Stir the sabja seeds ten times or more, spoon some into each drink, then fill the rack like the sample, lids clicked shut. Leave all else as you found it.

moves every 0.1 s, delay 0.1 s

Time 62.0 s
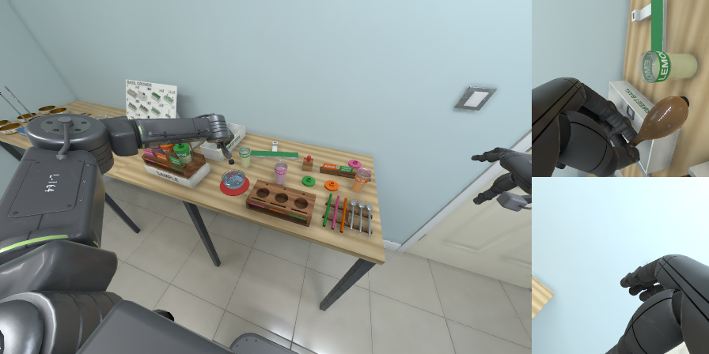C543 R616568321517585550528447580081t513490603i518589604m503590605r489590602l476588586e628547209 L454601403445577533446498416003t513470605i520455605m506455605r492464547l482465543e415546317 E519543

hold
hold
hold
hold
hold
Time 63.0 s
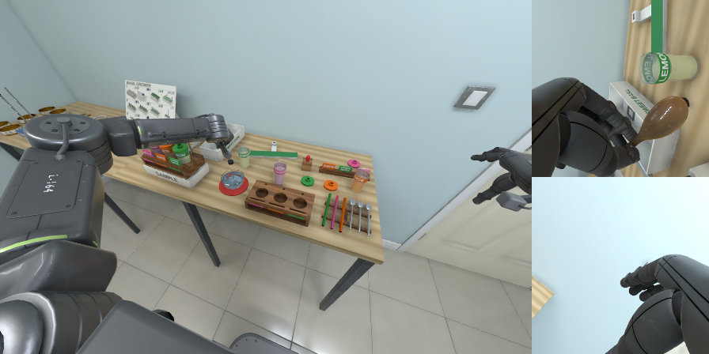C543 R616568321517585550528447580081t513490603i518589604m503590605r489590602l476588586e628547209 L453601403445576533446498416003t513470605i520455605m506455605r492464547l482465543e414546317 E519543

L500537500
L500543500
L499542500
L499535499
L499523499
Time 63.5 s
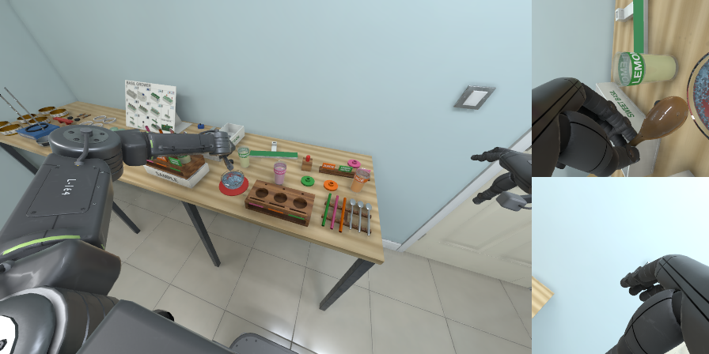C543 R616568321517585550528447580081t513490603i518589604m503590605r489590602l476588586e628547209 L453616403445576533446497416003t513470605i520455605m506455605r492464547l482465543e416552318 E519543

hold
hold
hold
hold
L501509498503501506500e509503505
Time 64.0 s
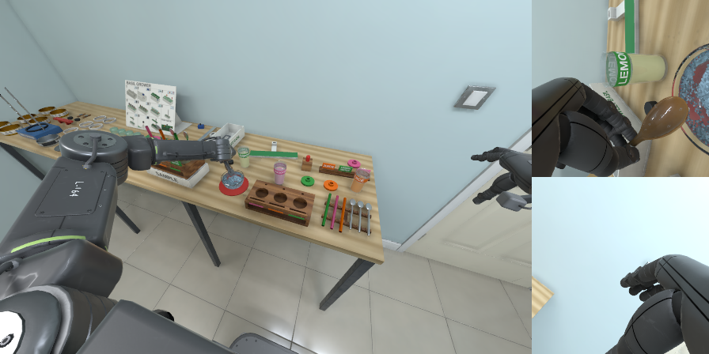C543 R616568321517585550528447580081t513490603i518589604m503590605r489590602l476588586e628547209 L453620403445576533446498416003t513470605i520455605m506455605r492464547l482465543e417555319 E519543

L503519497507501512500e516508507
L504529497511501517500
L504534497512501518500
L503531498
L502526498504501506500
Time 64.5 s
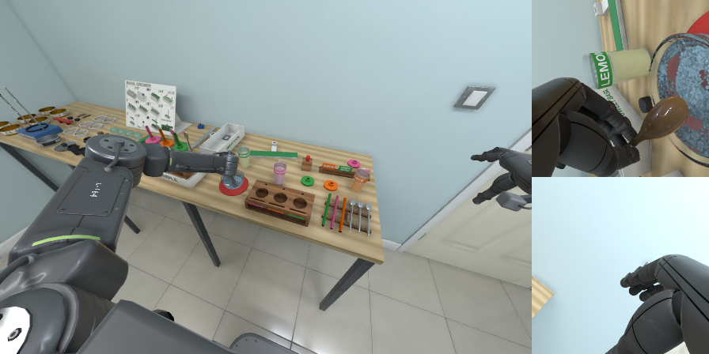C543 R616568321517585550528447580081t513490603i518589604m503590605r489590602l476588586e628546209 L454630403432560542445497416003t513470605i520455605m506455605r492464547l482465543e424561322 E519543

L500519498500500500500
L499513498498500496500
L500509498497500494500
L502505498496500494500
L503504497496500494500
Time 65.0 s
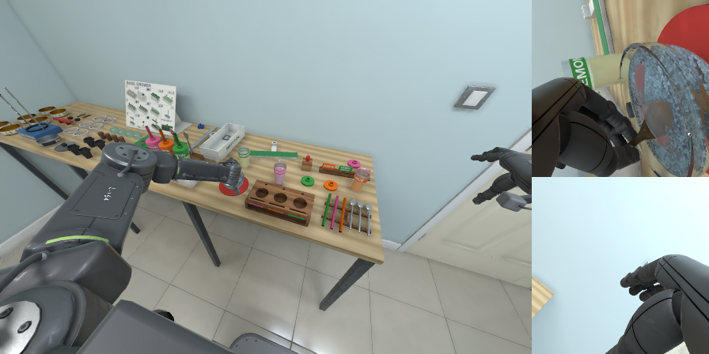C543 R616568321517585550528447580081t513490603i518589604m503590605r489590602l476588586e628547209 L454636403434563541445497416003t513470605i520455605m506455605r492464547l482465543e425564322 E519543

L504503496496500494500
L503503496495500493500
L503503496495500492500
L503502496495500492500
L503502497496500493500
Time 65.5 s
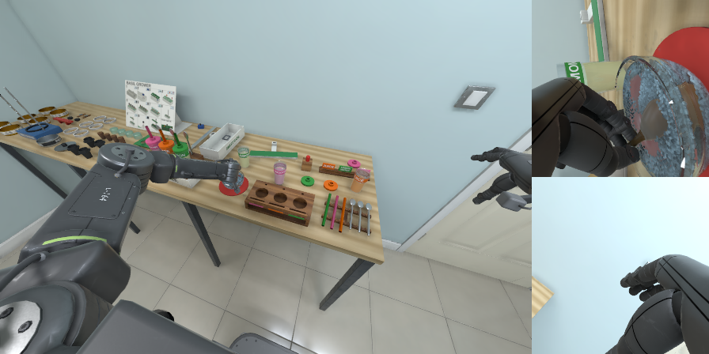C543 R616568321517585550528447580081t513490603i518589604m503590605r489590602l476588586e628547209 L456637402440571537445497417003t513470605i520455605m506455605r492464547l482465543e424564322 E519543

L503502497496500493500
L503501497496500493500
L502501497495500493500
L502500497495500493500
L501499498496500494500e499496500
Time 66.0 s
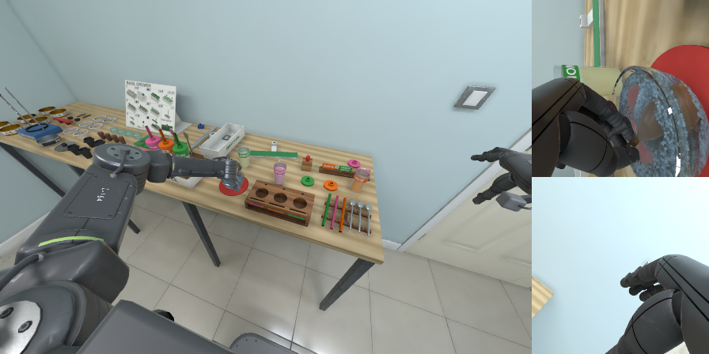C543 R616568321517585550528447580081t513490603i518589604m503590605r489590602l476588586e628547209 L458639401447578532445497417003t513470605i520455605m506455605r492464547l482465543e422564321 E519543

L500498499496500494500
L500498499496500493500
L499498499495500492500
L499498499495500492500
L499498499494500492500
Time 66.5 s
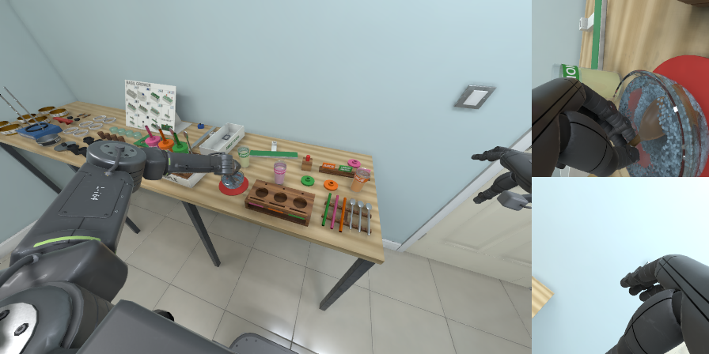C543 R616567321517585550528447580081t513490603i518589604m503590605r489590602l476588586e628546209 L458638400455585527444497417003t513470605i520455605m506455605r492464547l482465543e421562321 E519543

L498497500494500492500
L498497500494500491500
L498497500494500491500
L498496500494500491500
L498496500494500491500
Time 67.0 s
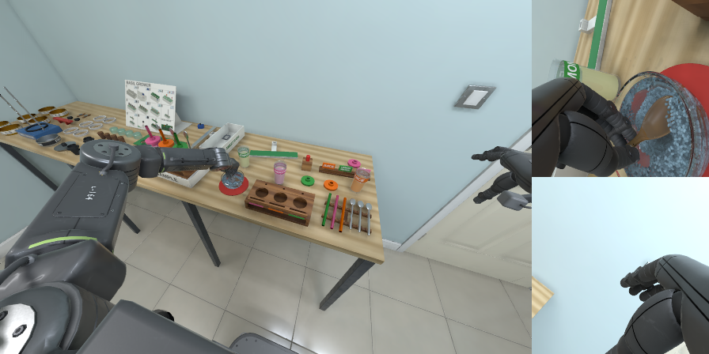C543 R616567321517585550528447580081t513490603i518589604m503590605r489590602l476588586e628546209 L458638400465592520444497417003t513470605i520455605m506455605r492464547l482465543e419561320 E519543

L498495500494500491500
L497495500495500491500e500496501
L497495501495500491500
L496494501494500491500
L496494501493500490500
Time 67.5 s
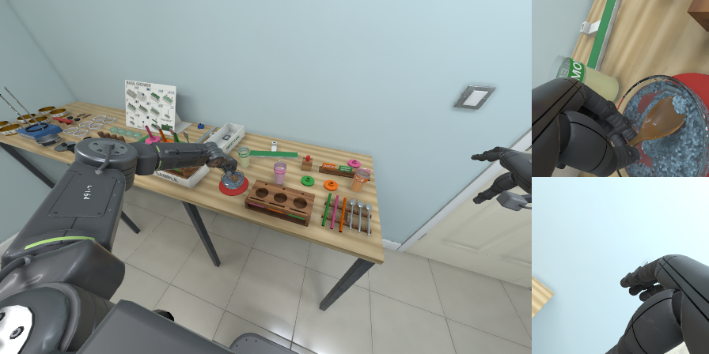C543 R616568321517585550528447580081t513490603i518589604m503590605r489590602l476588586e628547209 L458637401477596513444497417003t513470605i520455605m506455605r492464547l482465543e418560320 E519543

L495492502493500489500
L494492503492500487500
L493491504491500487500
L493491504492500487500
L495493502494500490500
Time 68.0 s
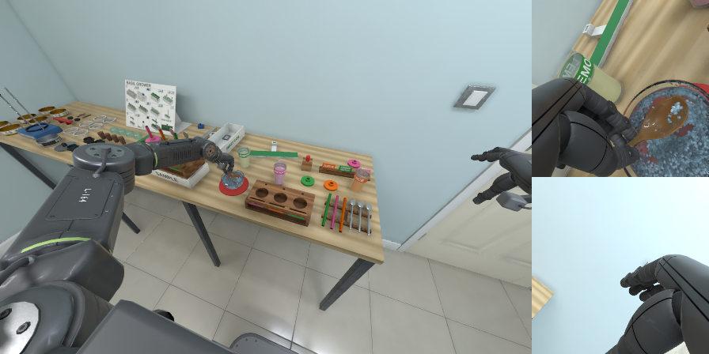C543 R616568321517585550528447580081t513490603i518589604m503590605r489590602l476588586e628547209 L456633402494600500443497418003t513470605i520455605m506455605r492464547l482465543e417563319 E519543

hold
hold
hold
hold
hold
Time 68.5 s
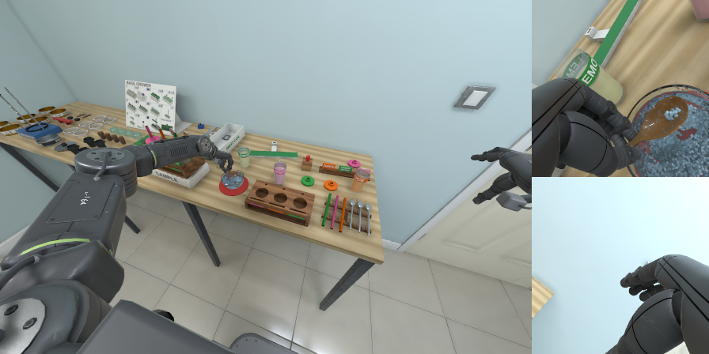C543 R616568321517585550528447580081t513490603i518589604m503590605r489590602l476588586e628547209 L455633402499600498443498418003t513470605i520455605m506455605r492464547l482465543e417564319 E519543

hold
hold
hold
hold
hold
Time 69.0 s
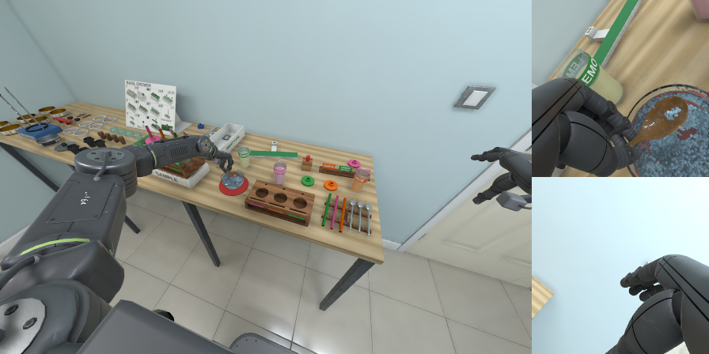C543 R616568321517585550528447580081t513490603i518589604m503590605r489590602l476588586e628547209 L455633402499600498443498418003t513470605i520455605m506455605r492464547l482465543e417564319 E519543

hold
hold
hold
hold
hold
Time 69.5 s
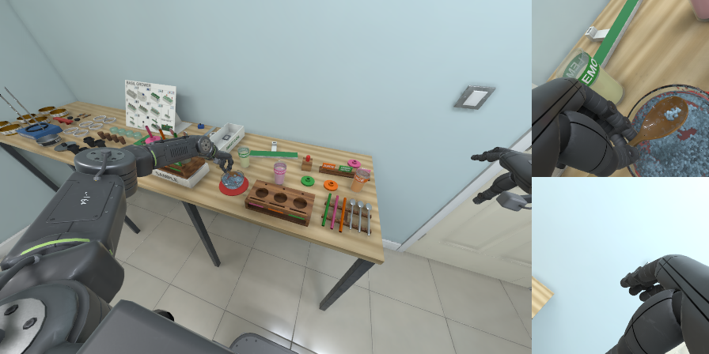C543 R616568321517585550528447580081t513490603i518589604m503590605r489590602l476588586e628547209 L456633402499600498443498418003t513470605i520455605m506455605r492464547l482465543e417564319 E519543

hold
hold
hold
hold
hold
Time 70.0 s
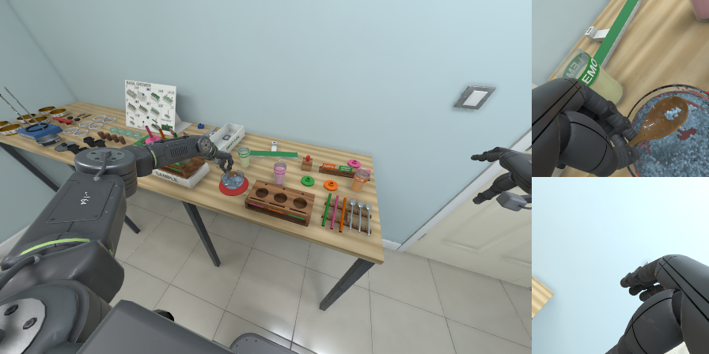C543 R616568321517585550528447580081t513490603i518589604m503590605r489590602l476588586e628547209 L456633402499600498443498418003t513470605i520455605m506455605r492464547l482465543e417564319 E519543

hold
hold
hold
hold
hold
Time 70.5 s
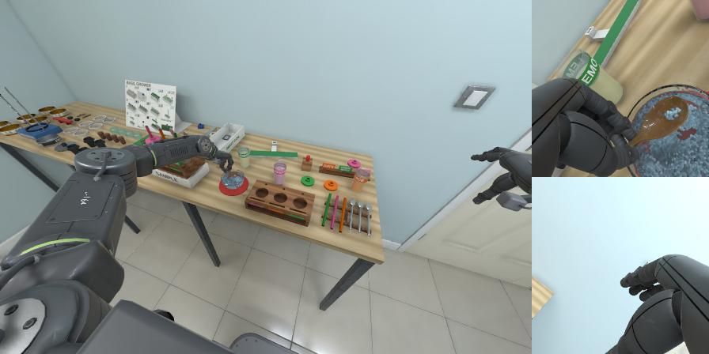C543 R616568321517585550528447580081t513490603i518589604m503590605r489590602l476588586e628547209 L456633402499600498443498418003t513470605i520455605m506455605r492464547l482465543e417564319 E519543

hold
L499496498502497505500
L499493497503494510500
L499490495505490514500
L499488494506488516500
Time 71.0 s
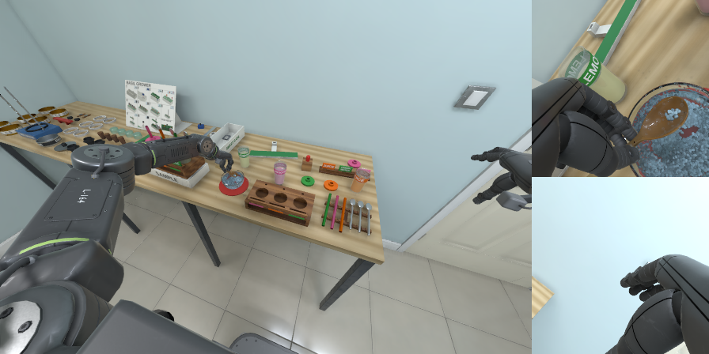C543 R616568321517585550528447580081t513490603i518589604m503590605r489590602l476588586e628547209 L455632402493600499446496416003t513470605i520455605m506455605r492464547l482465543e417562319 E519543

L498487494506487518500
L498487495506486518500
L498487495507486519500
L497487496507486519500
L497487496507486519500
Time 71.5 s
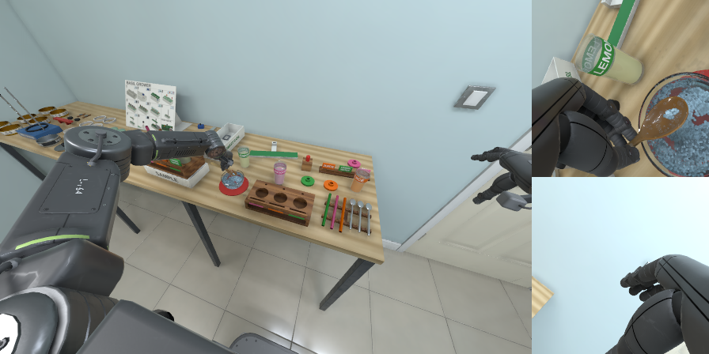C543 R616568321517585550528447580081t513490603i518589604m503590605r489590602l476588586e628546209 L453627400466594504466492406003t513470605i520455605m506455605r492464547l482465543e420552320 E519543

L498487496507486518500e517498507
L498488495507486518500e518504508
L498488495507487518500
L498489496506488517500
L498490496505489515500
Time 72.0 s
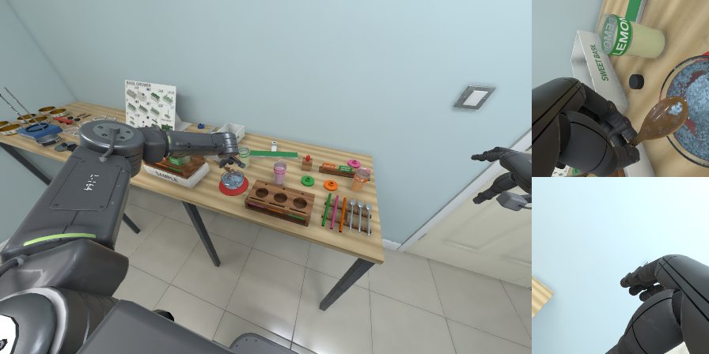C543 R616568321517585550528447580081t513490603i518589604m503590605r489590602l476588586e628547209 L452622399446584504484494401003t513470605i520455605m506455605r492464547l482465543e424552322 E519543

hold
L499496498502496506500
hold
hold
hold
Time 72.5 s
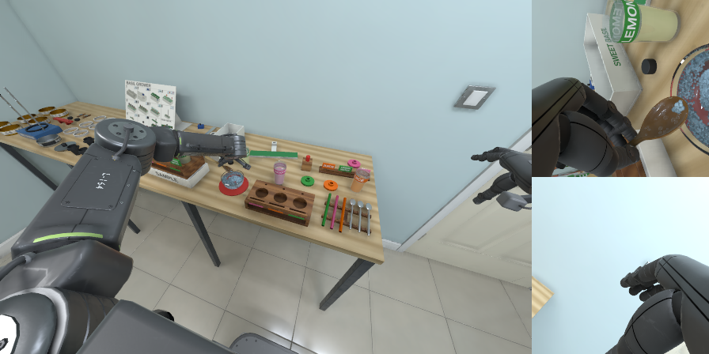C543 R616568321517585550528447580081t513490603i518589604m503590605r489590602l476588586e628547209 L451620398436577502493497400003t513470605i520455605m506455605r492464547l482465543e430552324 E519543

hold
hold
L501509499500500507500
L503519499501500514500
L505530499502500520500
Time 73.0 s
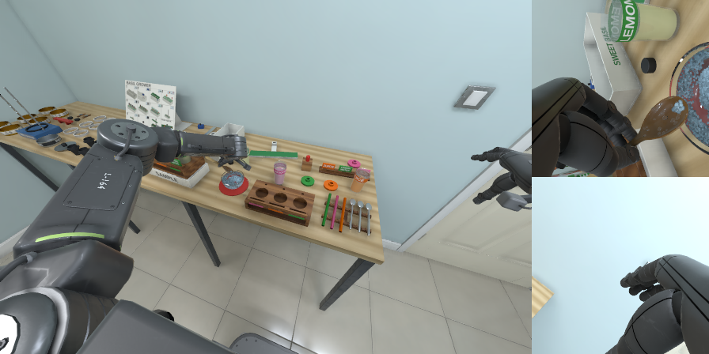C543 R616568321517585550528447580081t513490603i518589604m503590605r489590602l476588586e628547209 L451621398434575502493496400003t513470605i520455605m506455605r492464547l482465543e430552325 E519543

L505534499502500521500
L504532498502500515500
L501526498501500507500
L500519498500500500500
L499513498500500496500
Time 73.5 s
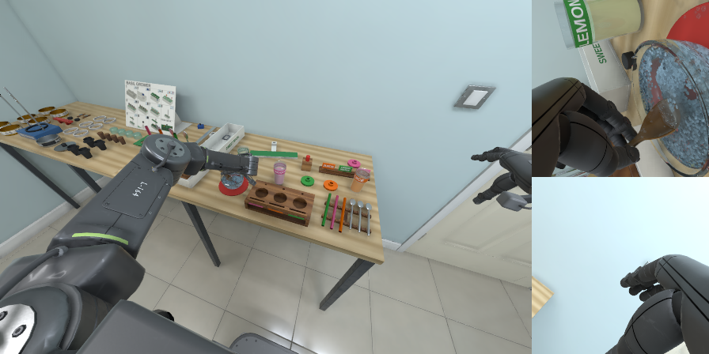C543 R616568321517585550528447580081t513490603i518589604m503590605r489590602l476588586e627547209 L452633398419559503494497400003t513470605i520455605m506455605r492464547l482465543e442562327 E519543

L500509499500500494500
L501506499500500493500
L503505499499500492500e497498499
L504503499499500492500
L504502498499500491500
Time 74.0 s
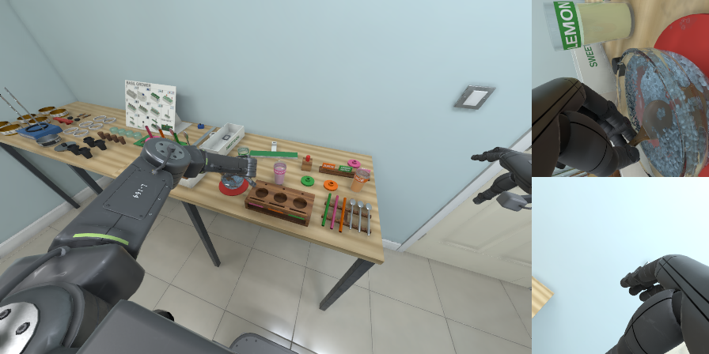C543 R616568321517585550528447580081t513490603i518589604m503590605r489590602l476588586e628547209 L454637398425567502494497400003t513470605i520455605m506455605r492464547l482465543e442564327 E519543

L504502498500500491500
L504502498500500491500
L503502499500500491500
L503502499499500492500
L503502499499500492500
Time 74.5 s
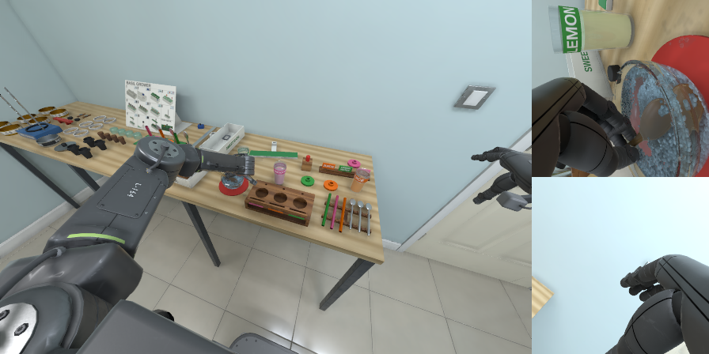C543 R616568321517585550528447580081t513490603i518589604m503590605r489590602l476588586e628547209 L456638398433574502493497400003t513470605i520455605m506455605r492464547l482465543e440563326 E519543

L503501499499500492500
L502500499500500492500
L501499499500500492500
L500499499500500492500
L500498499499500492500
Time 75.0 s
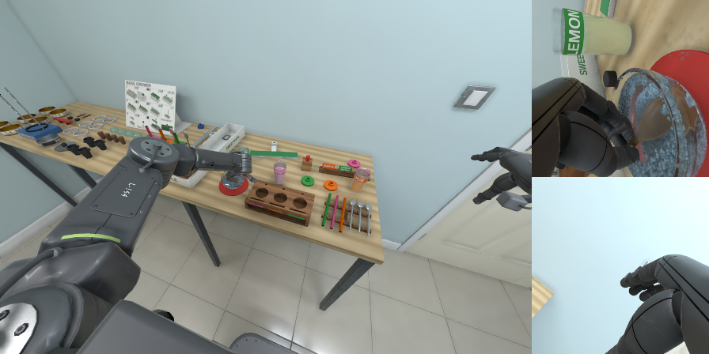C543 R616568321517585550528447580081t513490603i518589604m503590605r489590602l476588586e628547209 L457639398442582502493497400003t513470605i520455605m506455605r492464547l482465543e436563326 E519543

L499498499499500491500
L499497499499500491500
L499497499500500490500
L498497499500500490500
L498497499500500489500
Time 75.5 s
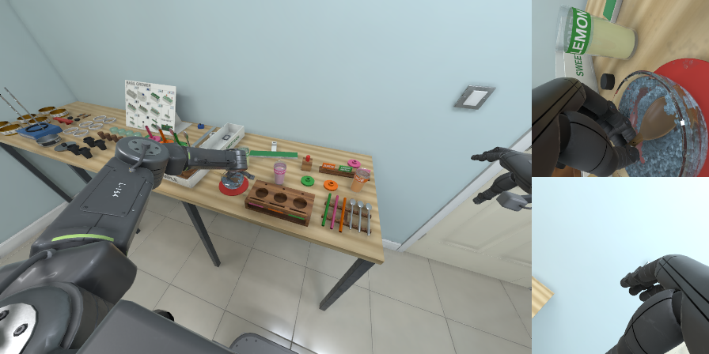C543 R616568321517585550528447580081t513490603i518589604m503590605r489590602l476588586e628547209 L457638398452588501493497400003t513470605i520455605m506455605r492464547l482465543e432562325 E519543

L497497499499500489500
L497497499499500489500e489496497
L497497499499500489500
L497496500499500489500
L496495499499500489500
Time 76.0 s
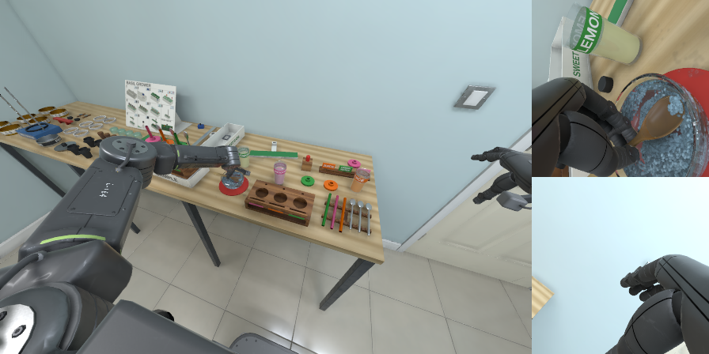C543 R616568321517585550528447580081t513490603i518589604m503590605r489590602l476588586e628546209 L457637398465594500492497400003t513470605i520455605m506455605r492464547l482465543e427560323 E519543

L497494499500500490500
L496494499500500489500
L496494499499500488500
L493493500499500486500
L492492500499500485500
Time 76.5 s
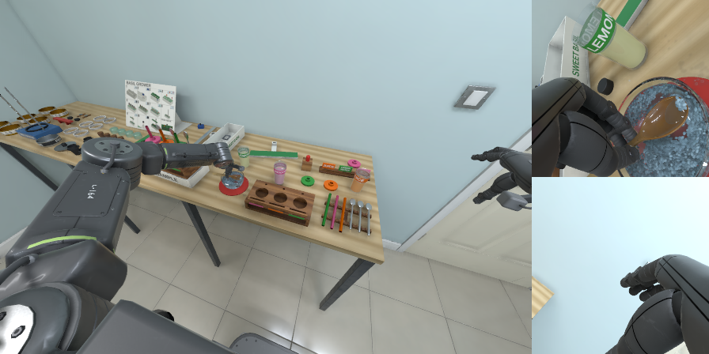C543 R616568321517585550528447580081t513490603i518589604m503590605r489590602l476588586e628546209 L456636398480598499492497400003t513470605i520455605m506455605r492464547l482465543e421560321 E519543

L490491500499500484500
L490491500499500485500
L493493499500500489500
hold
L499498499500500497500
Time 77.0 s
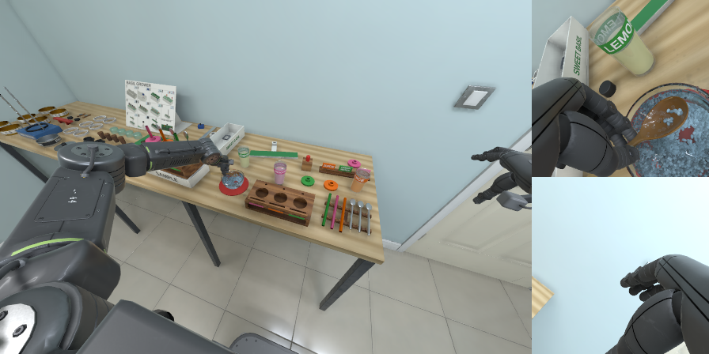C543 R616568321517585550528447580081t513490603i518589604m503590605r489590602l476588586e628546209 L454633398499600498491498400003t513470605i520455605m506455605r492464547l482465543e414560317 E519543

hold
hold
hold
hold
hold
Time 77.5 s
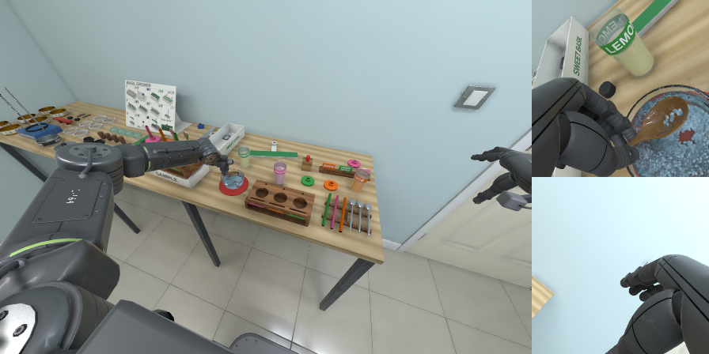C543 R616568321517585550528447580081t513490603i518589604m503590605r489590602l476588586e628546209 L454633398501600498491498400003t513470605i520455605m506455605r492464547l482465543e413560317 E519543

hold
hold
hold
hold
hold
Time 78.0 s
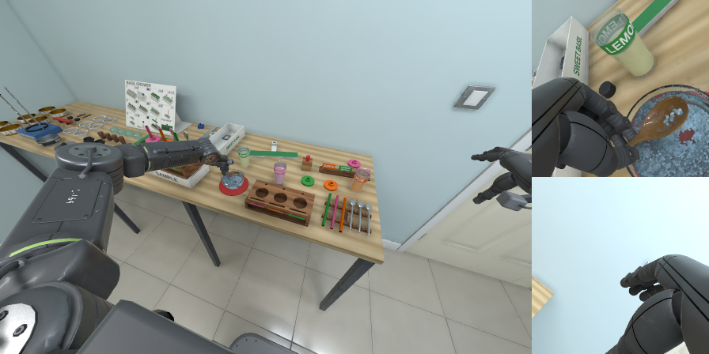C543 R616568321517585550528447580081t513490603i518589604m503590605r489590602l476588586e628546209 L454633398501600498491498400003t513470605i520455605m506455605r492464547l482465543e413560317 E519543

hold
L500497500502503506500
L501494501504507512500
L502492501506510517500
L502492501507511519500e509491505
